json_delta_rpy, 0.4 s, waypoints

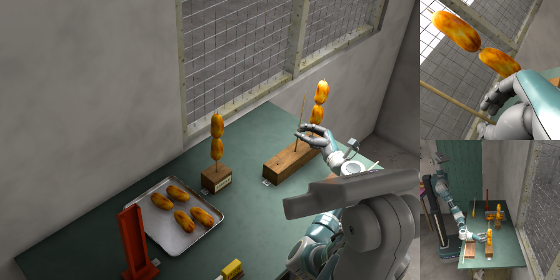R 440 -669 995, 98 18 3, 18 -98 -4, 16, tips 15 30 125, 24 61 126, 7 61 126, -10 41 62, -22 40 56. Base. Camera 20 372 1930, 45 -59 -67, -80 -60 0

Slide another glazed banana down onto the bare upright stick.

{"arm": {"position": {"x": -6.8, "y": -1.4, "z": 0.0}, "rotation": {"roll": -0.4, "pitch": 0.5, "yaw": 0.0}, "grip": 0.43, "thumb": {"thumb_x": 0.0, "thumb_y": -12.0, "thumb_z": 0.0}, "index": {"index_x": 0.0, "index_y": 14.0, "index_z": 0.0}, "middle": {"middle_x": 0.0, "middle_y": 13.0, "middle_z": 0.0}, "ring": {"ring_x": 0.0, "ring_y": 0.0, "ring_z": 3.2}, "little": {"little_x": -0.1, "little_y": 0.0, "little_z": 3.1}}, "base": {"forward": 0.1, "left": -0.4, "turn_left": 0.0}}
